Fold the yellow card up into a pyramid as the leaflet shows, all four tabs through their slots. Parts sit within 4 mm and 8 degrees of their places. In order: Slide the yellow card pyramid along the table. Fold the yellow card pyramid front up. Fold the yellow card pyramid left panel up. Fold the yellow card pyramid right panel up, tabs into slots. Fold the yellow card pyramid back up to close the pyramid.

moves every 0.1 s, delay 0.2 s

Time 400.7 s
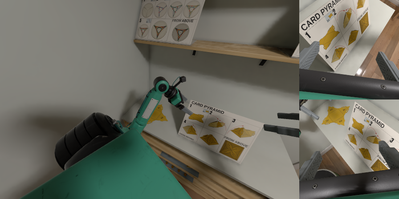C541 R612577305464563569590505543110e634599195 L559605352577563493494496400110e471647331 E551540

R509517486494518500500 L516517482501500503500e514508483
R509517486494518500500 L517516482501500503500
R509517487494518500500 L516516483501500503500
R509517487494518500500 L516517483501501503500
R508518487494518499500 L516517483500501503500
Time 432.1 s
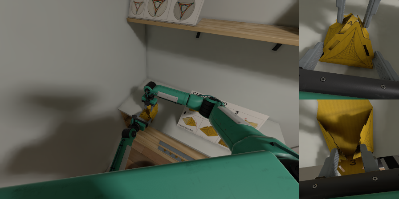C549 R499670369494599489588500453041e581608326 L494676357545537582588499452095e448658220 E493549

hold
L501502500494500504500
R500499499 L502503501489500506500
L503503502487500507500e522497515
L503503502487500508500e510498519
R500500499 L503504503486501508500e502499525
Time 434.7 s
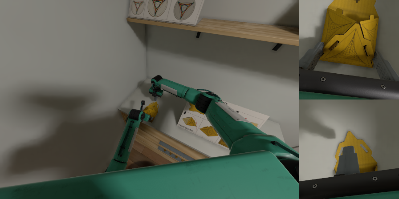C549 R515675398500600499588500453000e575602330 L496678360528582551588500452095e453656245 E493549

R516519522504501498500
R514523521
R507522512
R502517503 L499501499
R499510498
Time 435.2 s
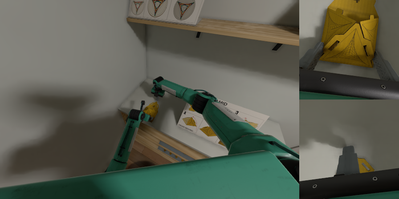C549 R520682406502600502588500452000e571603330 L496678360528582551588500452095e453656245 E493549

R497504494
R495503491
R494501490
R495498491
R496492492497500501500
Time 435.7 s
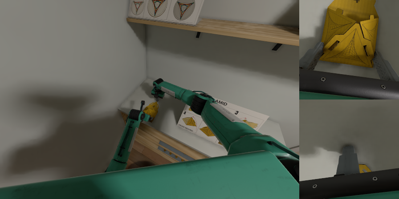C549 R520685406502600504588500452000e569604330 L496678360528582551588500452095e452656245 E493549

R496486493495500503500
R494481492493500504500
R493478490491500505500
R491477487490499506500
R490479483489499506500
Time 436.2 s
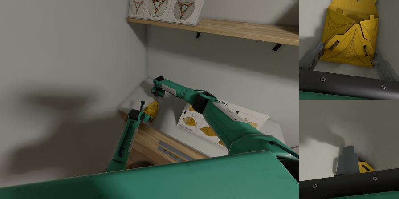C549 R519679403499600498587500451000e571603330 L495678360528582550588500452095e452656245 E493549

R488481479490500505500
R486483475492500504500
R484486470
R483489467498500501500
R483496467
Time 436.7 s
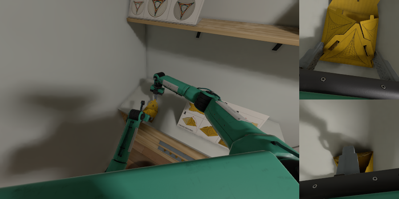C549 R514669394491598483588500452000e574601331 L496678360528582551588500452095e452656245 E493549

R484502470
R486506475
R489509479
R491509484
R493508488
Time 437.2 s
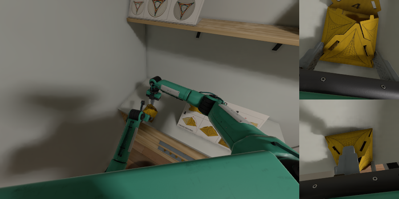C549 R506670380490598482587500452000e580605328 L496678360528582551588500452095e452656245 E493549

R495506491
R496504493
R498502495
R499500497
R502494502
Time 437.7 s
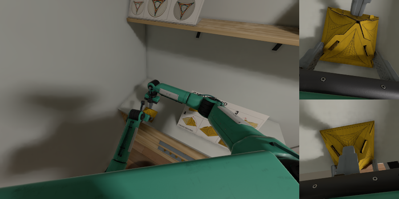C549 R503673375490598482587500452000e580607326 L496678360528582551588500452095e452656245 E493549

R505488507
R505489508
hold
hold
R499499499
